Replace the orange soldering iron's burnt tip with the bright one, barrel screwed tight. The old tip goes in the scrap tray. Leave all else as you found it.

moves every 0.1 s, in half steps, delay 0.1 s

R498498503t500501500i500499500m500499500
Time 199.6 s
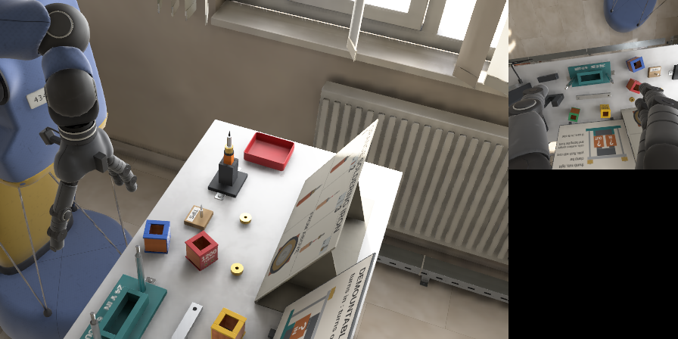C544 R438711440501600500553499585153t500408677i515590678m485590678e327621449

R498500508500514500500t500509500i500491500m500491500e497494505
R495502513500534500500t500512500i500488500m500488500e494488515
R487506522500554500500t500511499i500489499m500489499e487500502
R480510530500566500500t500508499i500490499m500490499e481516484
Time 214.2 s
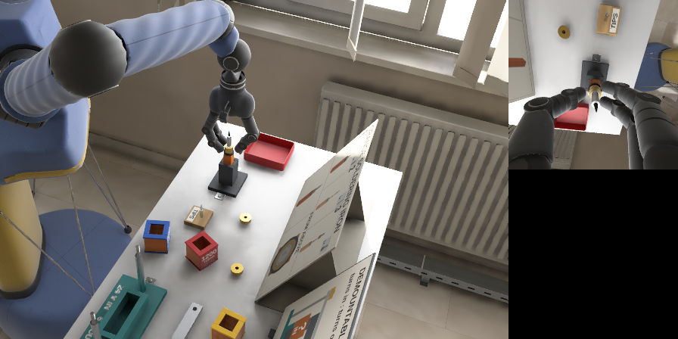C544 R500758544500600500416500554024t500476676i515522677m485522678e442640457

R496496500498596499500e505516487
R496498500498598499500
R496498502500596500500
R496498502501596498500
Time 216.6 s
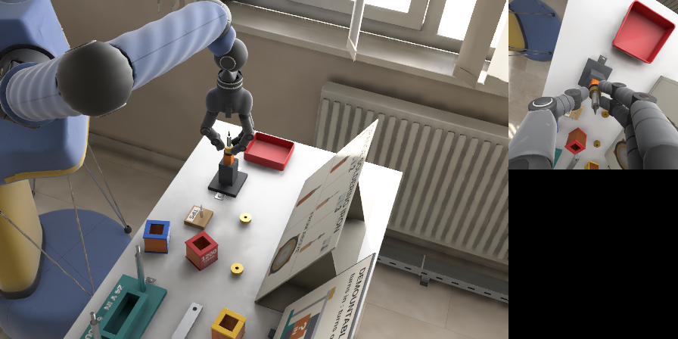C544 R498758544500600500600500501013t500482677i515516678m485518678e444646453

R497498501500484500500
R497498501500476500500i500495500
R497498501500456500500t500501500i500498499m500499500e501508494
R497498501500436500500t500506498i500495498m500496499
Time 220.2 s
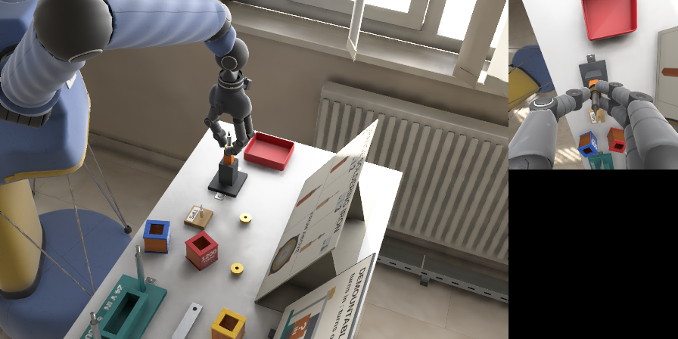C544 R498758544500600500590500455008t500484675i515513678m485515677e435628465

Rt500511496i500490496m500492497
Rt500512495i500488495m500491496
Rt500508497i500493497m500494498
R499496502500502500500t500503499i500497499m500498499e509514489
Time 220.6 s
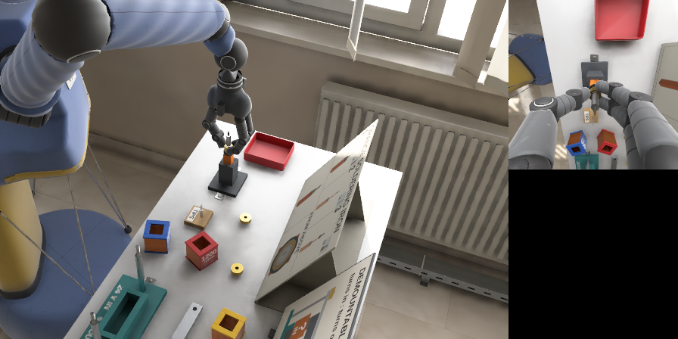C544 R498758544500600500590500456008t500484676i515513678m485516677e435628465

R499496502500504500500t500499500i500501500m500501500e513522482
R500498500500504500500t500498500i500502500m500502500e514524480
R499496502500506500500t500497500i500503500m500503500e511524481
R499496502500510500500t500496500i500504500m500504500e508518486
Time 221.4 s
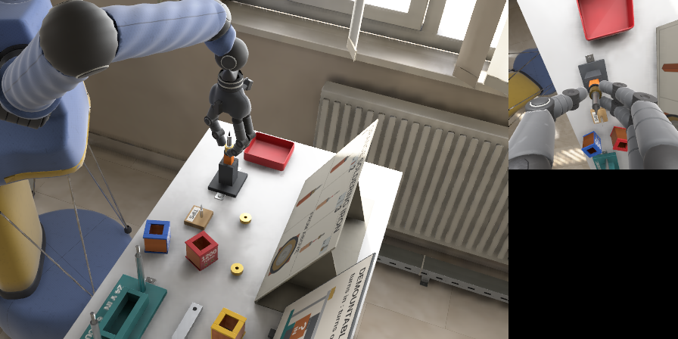C544 R499758544500600500568500426020t500478676i515520678m485521677e438633461

R499496502498592499500t500498500i500502500
R500496504499592497500
R501498503499594497500
R500498500500596500500e510518487
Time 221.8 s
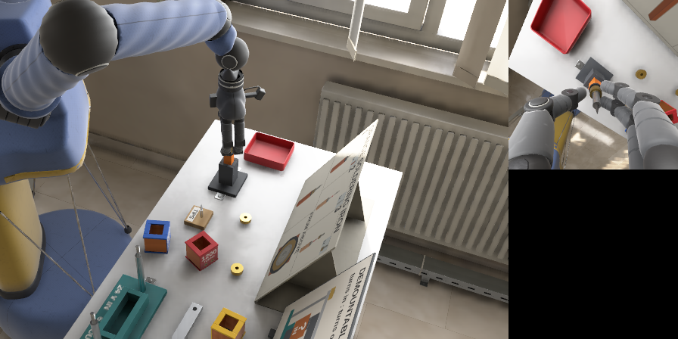C544 R499758544500600500495500400023t500476676i515522678m485521677e438633462

R502498501500596500500
R502498501498596499500
R499496502498596499500e506516490
R497496501499596497500
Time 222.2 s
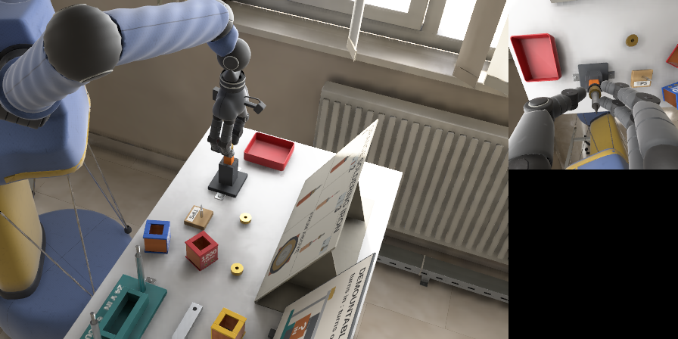C544 R500758544500600500437500422023t500476676i515522678m485521677e439635460

R498498499499596497500
R500496500498596499500e509514489
R499496502500596500500
R499498502500596500500
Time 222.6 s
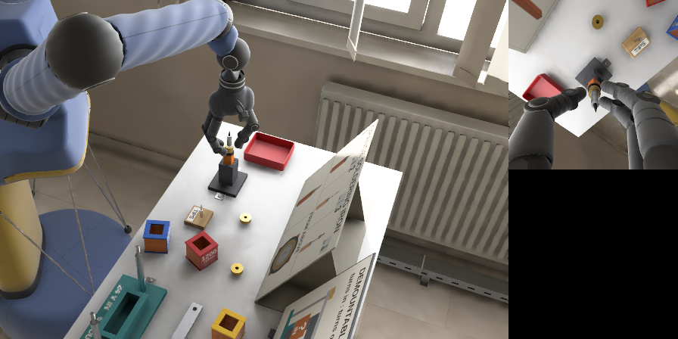C544 R500758544500600500401500484023t500476676i515522678m485521677e440638458

R498498499498596499500
R497498498498596499500e505516487
R496498500500596500500
R497498501500596500500
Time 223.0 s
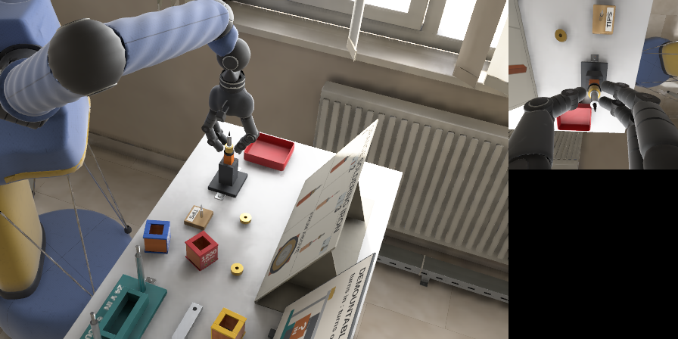C544 R500758543500600500421500561023t500476676i515522678m485521677e441640456

R497496501498596499500e506514490
R496496502498596499500
R496498500499596497500
R495498501499596497500e503514488
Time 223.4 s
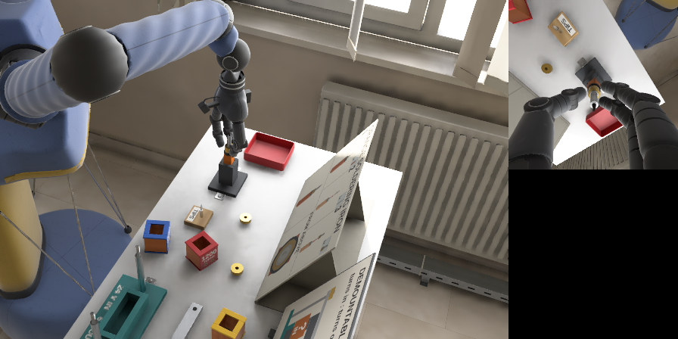C544 R499758543500600500472500596023t500476676i515522678m485521677e442641455

R495496501500596500500
R496498502500596500500
R496498502500596500500e506516490
R496498502500596500500
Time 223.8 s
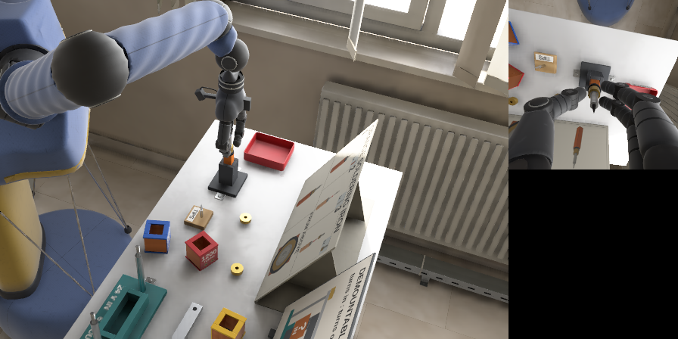C544 R499758543500600500543500590023t500476676i515522678m485521677e443643454

R496498502500596500500
R495496504498596499500e504512493
R495496504498596499500
R498498503499596497500
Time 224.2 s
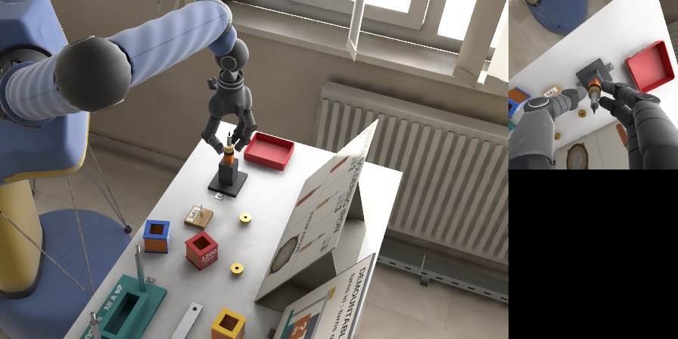C544 R498758544500600500592500539023t500476676i515522678m485521677e443645454

R498496503501590498500e504512493
R498496503500556500500
R496498502500520500500
hold
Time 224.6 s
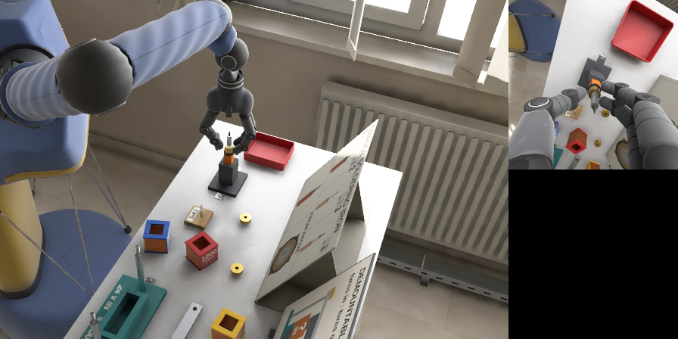C544 R498758544500600500600500496023t500476676i515522678m485521677e444645453

hold
R497496501500496500500t500503500i500496500m500497500
R496498502t500504500i500495500
R496498502500496500500m500496500
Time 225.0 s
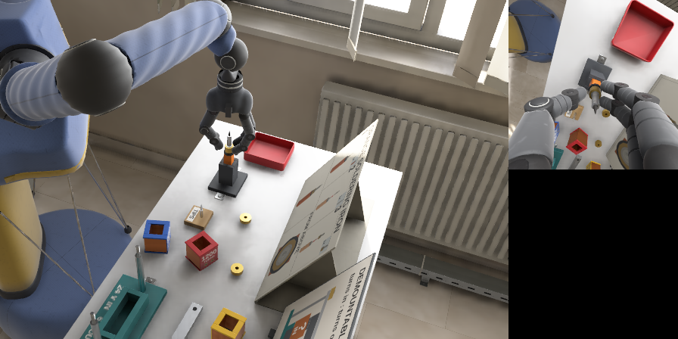C544 R498758544500600500600500498018t500479676i515519678m485519677e444645453

R496498502500494500500t500504500i500495500m500496500
R497496501500492500500t500504500i500495500
R497496501500490500500i500495500m500501500
R499498502500486500500t500499500i500495500
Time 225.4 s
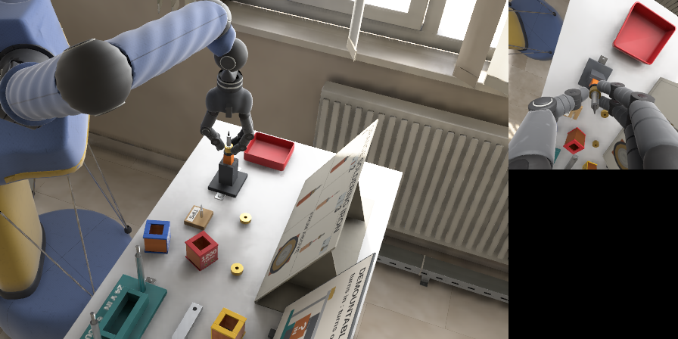C544 R498758544500600500600500504012t500482677i515515678m485518678e443645453

R499498502500478500500t500498500i500494500m500501500
R497498501500458500500i500494499e500506496
R497498501500438500500t500503499i500497498m500499499
R498498499500422500500t500508497i500495497m500495498e489488503
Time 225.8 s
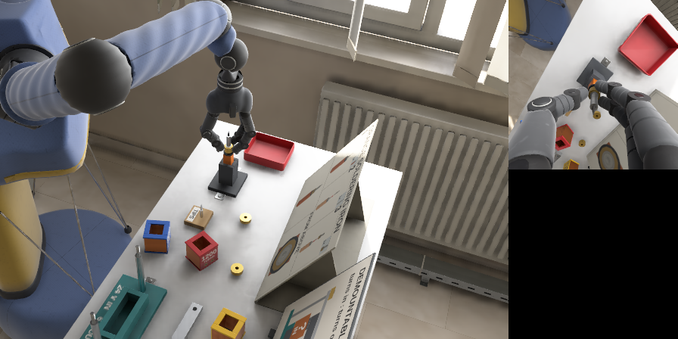C544 R498758544500600500594500534013t500480677i515512679m485519678e443645453

R498496499500412500500t500513495i500491495m500491497
R498494499500408500500t500515494i500488495m500489497
R501496498500408500500i500488495m500489496
R503496499500408500500i500491497m500488496e498500499
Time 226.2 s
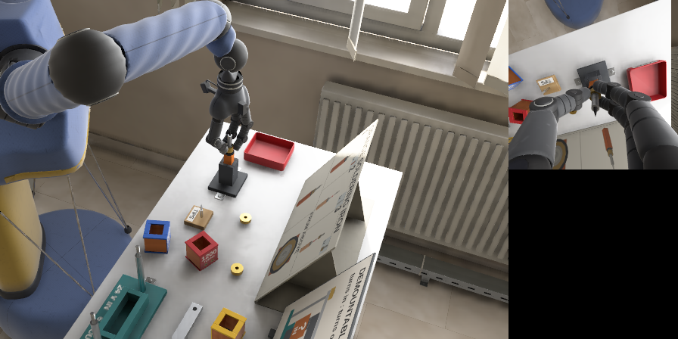C544 R498758543500600500552500585006t500484675i515507676m485517677e441641455

R502496501500406500500t500513494i500493497m500487495
R502496501500404500500
R503496502500404500500e499496502
R503496502500404500500
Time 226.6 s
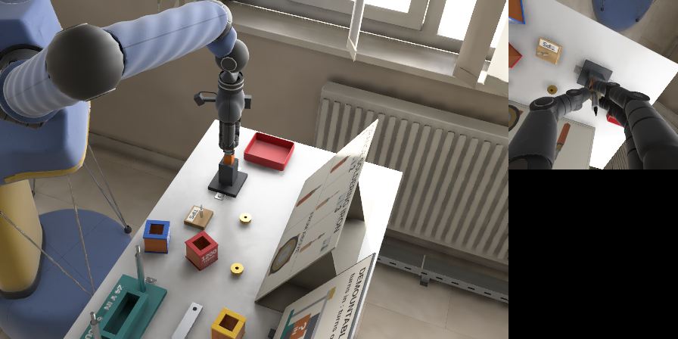C544 R499758543500600500484500599005t500484675i515507676m485517677e440640456

R502496504500402500500
R501496505500402500500e499494506
R501496505500404500500
R500496507500404500500t500514494i500495498
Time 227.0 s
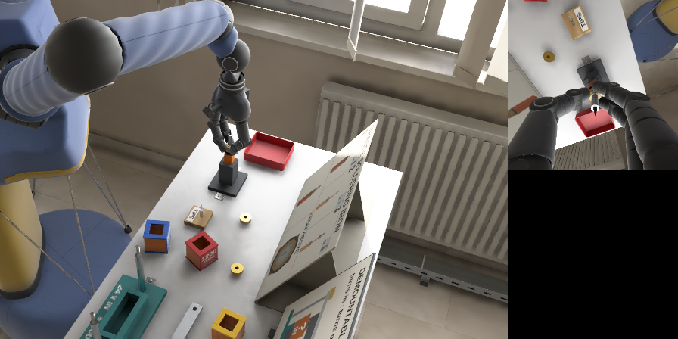C544 R500758543500600500422500562005t500484675i515507676m485516677e440637458

R500496507500404500500e501496505
R499496509500404500500
R499496509500404500500
R497496510500402500500e498496503
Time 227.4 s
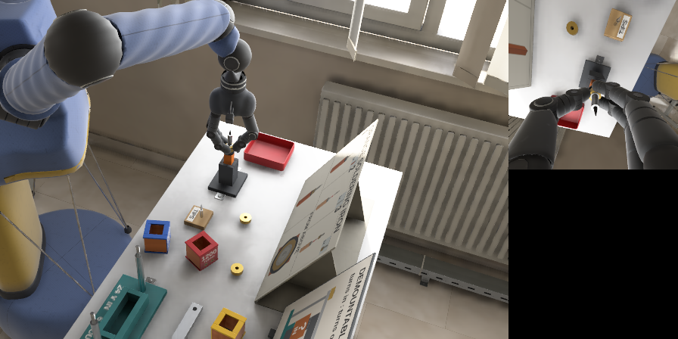C544 R500758543500600499401500486005t500484675i515507676m485517677e439635460

R495496509502402501500
R496496507502404501500
R495496509500404500500
R493496508500404500500e497496501
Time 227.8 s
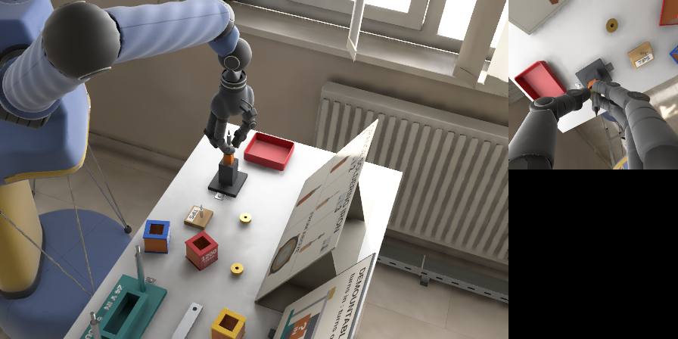C544 R500758544500600499435499424005t500485675i515508677m485517677e438632462

R494496506502402501500
R493498505502402501500
R491496504502404501500
R491496504500404500500
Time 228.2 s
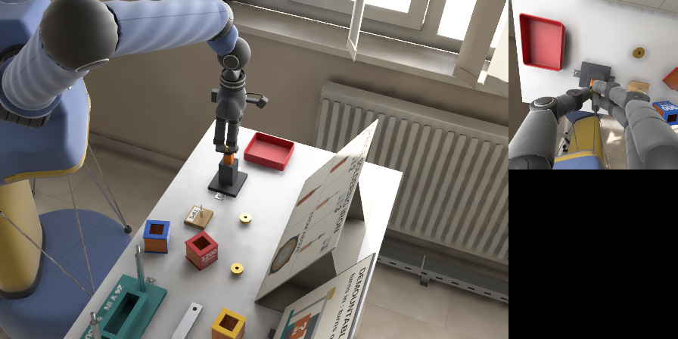C544 R500758545500600500494500400005t500485675i515507677m485517677e437630464

R490498501500404500500i500495498m500486494e495498497
R491496499502404501500e496502495
R491498499501404503500e494498499
R493496500499404502500e495494501
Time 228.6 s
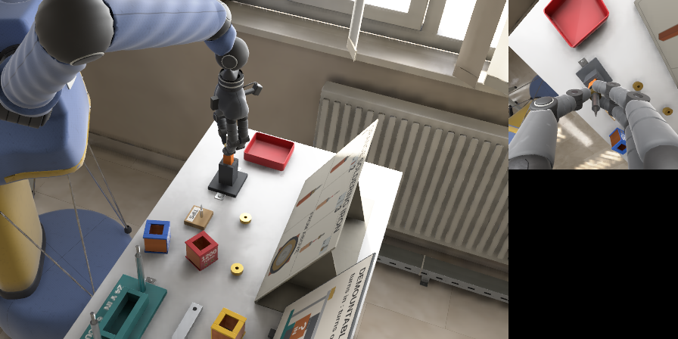C544 R499758545500600500562500421005t500485675i515508677m485517677e435628465

R495496501500408500500
R496498500502440501500
R496498500500476500500
Rt500511495i500497499m500487495
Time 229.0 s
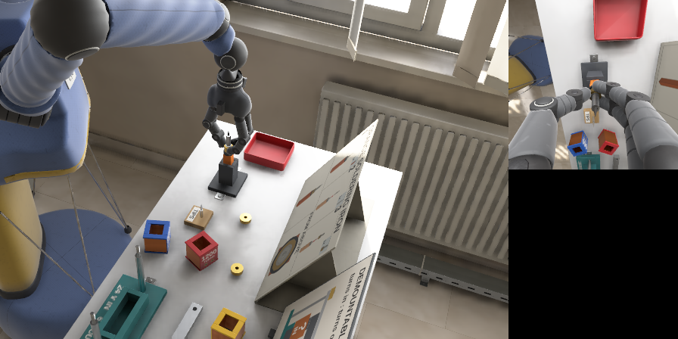C544 R498758544501600500590499457005t500485675i515508677m485517677e434627465

Rt500512495i500496499m500486495
Rt500511496m500488496
R499496502500502500500t500504498i500498499m500495498e506512490
R500496500500504500500t500499500i500501500m500501500e512522484
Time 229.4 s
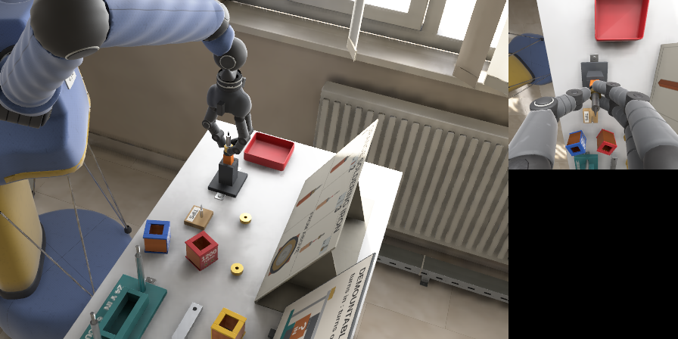C544 R498758544501600500590499456007t500484676i515508677m485517677e434628465

R500498500500506500500t500498500i500502500m500502500e514524480
R497496501500506500500t500498500i500504500m500503500e513524482
R497496501t500497500i500505500m500504500e510518487
R497498501500506500500t500495500i500513501m500505500
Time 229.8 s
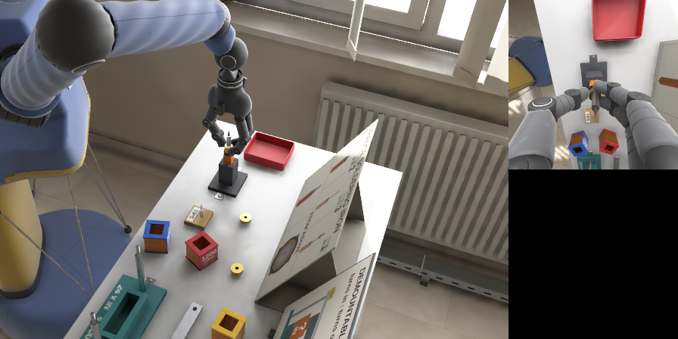C544 R498758544500600500588500453012t500481676i515510676m485521677e437632462

R497496501500510500500t500496500i500516501m500505500
R499496502500518500500i500515502m500502501
R499498502500544500500t500499501i500506501m500498501
R500498504498572499500i500499501
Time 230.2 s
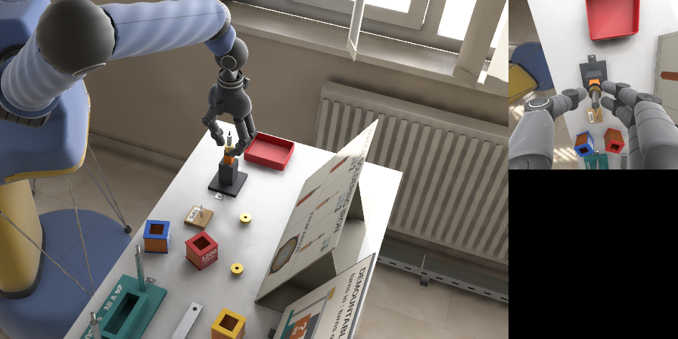C544 R499758544500600500578500438026t500477676i515526678m485524678e437632461

R500498504498588499500m500498500e500498504
R500496504498592499500i500497500
R499496502500592500500
R499496502501594498500
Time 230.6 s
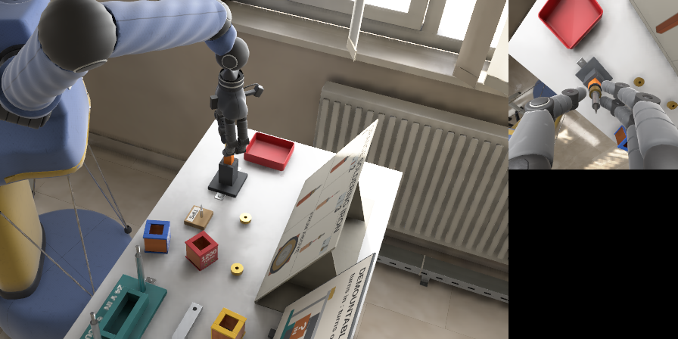C544 R499758545500600500522500402024t500477677i515523678m485522678e437632462

R500498500499596497500e510516487
R499498502498596499500
R501498503500596500500
R502496501500596500500e507516488
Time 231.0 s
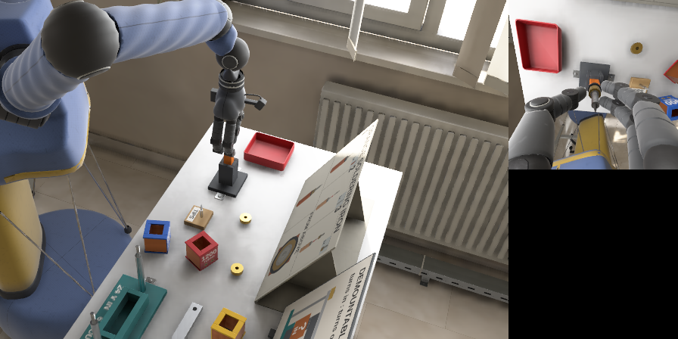C544 R499758545500600500452500412023t500477677i515522678m485522678e438634461

R500496500498594499500
R498498499498596499500
R497498501498596499500e506518485
R497498501499596497500
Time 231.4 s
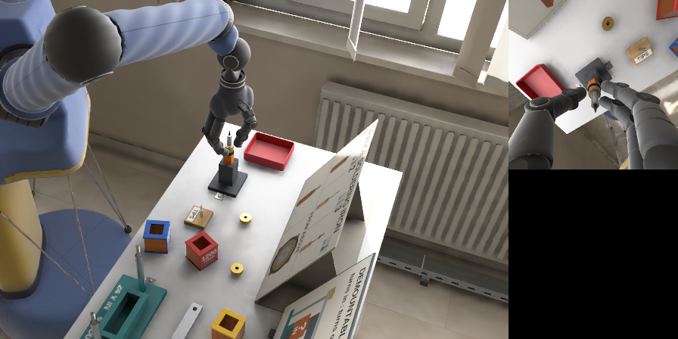C544 R500758544500600500406500466023t500477677i515522678m485522678e440636459

R500498500499596497500
R500496500500596500500
R497496501500596500500e507518488
R496498500498596499500
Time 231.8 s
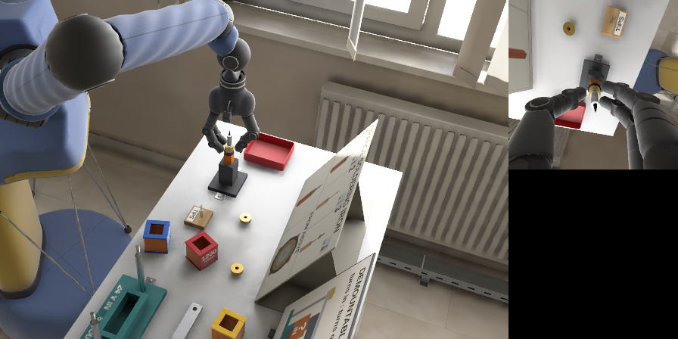C544 R500758544500600500407500537023t500477677i515522678m485522678e440638458

R497498498498596499500
R497496501500594500500e505516487
R496496502500594500500
R496498500498596499500
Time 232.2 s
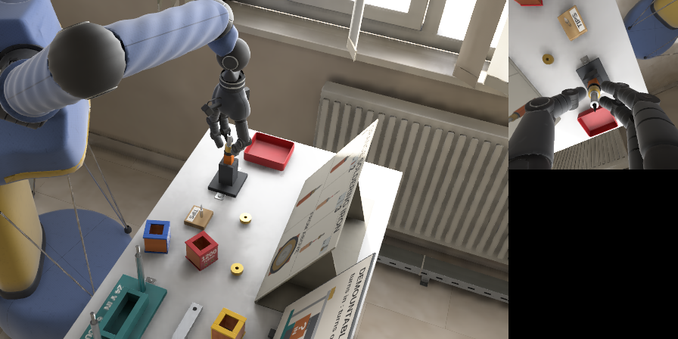C544 R499758543500600500463500593023t500477677i515522678m485522678e441640456

R495498501498596499500e504514489
R496498502501596498500
R496498502501596498500
R495496501500596500500e505514491
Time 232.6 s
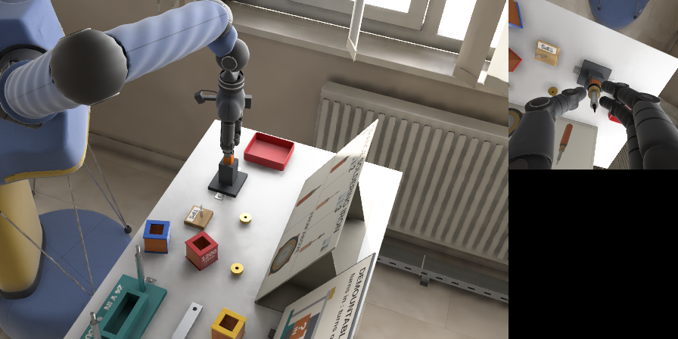C544 R499758543500600500525500597023t500477677i515522678m485522678e442642455

R496496502498596499500
R496498502498596499500
R495498504500596500500e505516491
R495498504500596500500
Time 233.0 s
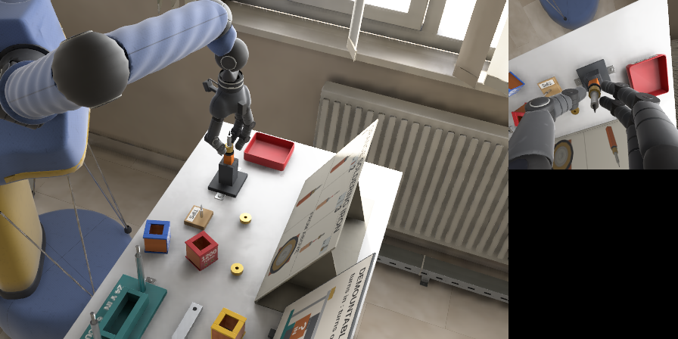C544 R498758544500600500583500556023t500477677i515522678m485522678e443643454

R498498503500596500500
R498496503499590497500e505512491
R498496503499558497500
R496498502500522500500
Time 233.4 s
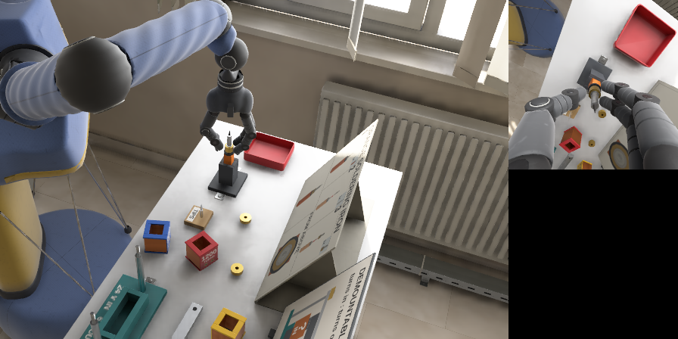C544 R499758544500600500600500498023t500477677i515522678m485522678e444645453

R496498502
R498498503500500500500
R499496502
Rt500504500i500496500m500496500
R496498502500498500500t500506500i500494500m500494500
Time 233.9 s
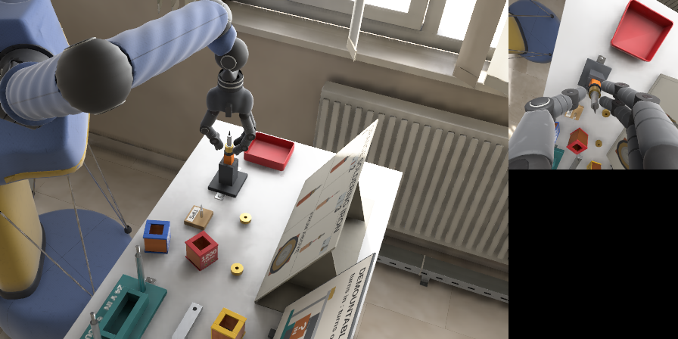C544 R499758544500600500600500497022t500477677i515522678m485521678e444645453

R495498501500496500500t500506500
R496498502500496500500t500506500i500494500m500494500
R496496502500496500500t500506500i500494500m500498500
R497496501500494500500t500500499i500494499m500499499
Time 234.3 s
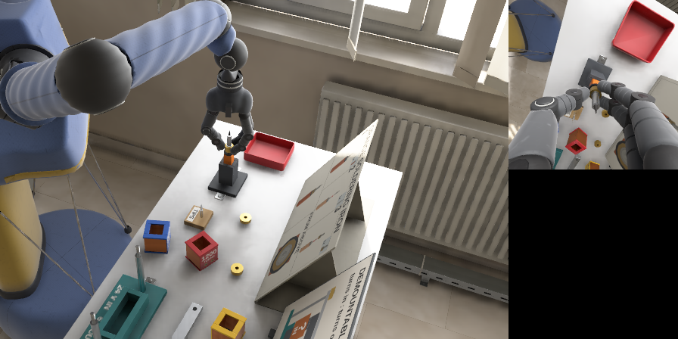C544 R498758544500600500600500499011t500483678i515515679m485517679e443645453

R497498501500490500500t500506497i500496498m500494498
R499498502500484500500t500512495i500493496m500490496
R499496502500478500500t500514494i500492496m500489496
R497496501500460500500t500512495
